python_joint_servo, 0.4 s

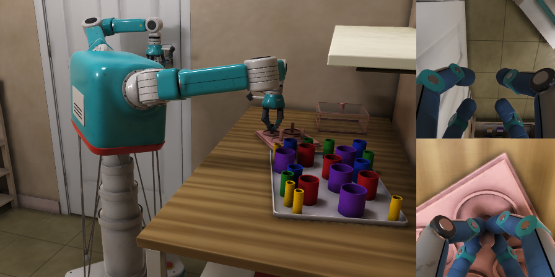R joints 92 61 -82 92 -80 84 -129, 514 -261 42, -1 0 -100, 100 -2 -1, 7, tips 0 -8 121, 10 0 121, 0 12 122, -10 0 121. L joints 141 108 -120 126 -67 93 -50, 322 404 161, -1 0 -100, 0 -100 0, 31, tips 0 23 123, 22 0 123, 0 -22 123, -22 0 123. Torso joints 331. Base. Camera -348 -1348 474, 45 83 -33, 88 -48 1
right.servo_j([1.600, 1.064, -1.429, 1.612, -1.400, 1.463, -2.258])
right.gripper.move(0.007)
right.move_thumb(0.000, -0.008, 0.121)
right.move_index(0.010, 0.000, 0.121)
right.move_middle(0.000, 0.012, 0.122)
right.move_ring(-0.010, 0.000, 0.121)
left.servo_j([2.456, 1.878, -2.088, 2.195, -1.164, 1.628, -0.875])
left.gripper.move(0.031)
left.move_thumb(0.000, 0.023, 0.123)
left.move_index(0.022, 0.000, 0.123)
left.move_middle(0.000, -0.022, 0.123)
left.move_ring(-0.022, 0.000, 0.123)
torso.move(0.331)
base.move(0.000, 0.000, 0.000)

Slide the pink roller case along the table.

right.servo_j([1.609, 1.020, -1.426, 1.579, -1.401, 1.465, -2.245])
right.gripper.move(0.000)
right.move_thumb(0.000, 0.003, 0.114)
right.move_index(-0.009, 0.003, 0.109)
right.move_middle(0.001, -0.011, 0.107)
right.move_ring(0.008, 0.003, 0.110)
left.gripper.move(0.032)
left.move_index(0.023, 0.000, 0.123)
left.move_middle(0.000, -0.023, 0.123)
left.move_ring(-0.023, 0.000, 0.123)
